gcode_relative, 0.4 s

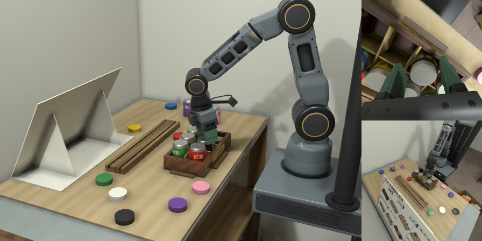R 368 74 903, -15 -15 -98, -71 71 0, 58. Base. Camera -54 1205 1444, 39 -84 -38, -91 -41 0

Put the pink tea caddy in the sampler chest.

G91 G1 X21.5 Y-81.4 Z22.3 A-0.1 B-0.3 C-7.2 S69.7
